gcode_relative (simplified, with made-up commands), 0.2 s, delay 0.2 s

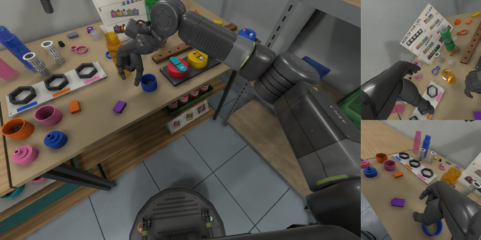R 532 112 879, -31 22 -92, 59 81 0, 23, tips 15 20 124, 15 74 126, 7 43 74, -10 41 66, -22 39 59. L 604 228 1078, 0 0 -100, -100 0 0, 96, tips 15 12 123, 21 -106 124, 4 -106 125, -13 -107 122, -28 -104 102. Base. Camera 161 -7 1231, 50 -7 -87, -10 -99 2

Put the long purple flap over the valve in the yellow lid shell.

T1 G91 G1 X-3.9 Y7.6 Z-11.4 A0.1 B0.5 C2.4 S23.0
